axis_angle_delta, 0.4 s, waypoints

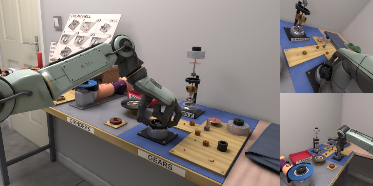R 522 -202 27, 1 0 -100, 37 -93 0, 33, tips 21 21 134, 21 92 135, 8 54 76, -13 51 68. Base. Camera -44 -458 324, 83 48 -30, 51 -86 5

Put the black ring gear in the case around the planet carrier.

position: 0.0 0.0 0.3; rotation: -0.05 -0.93 -0.36 0.1; gripper: 3.2; thumb: 0.0 -0.1 0.2; index: 0.0 0.1 0.2; middle: 0.0 0.0 0.0; ring: 0.0 0.0 0.0
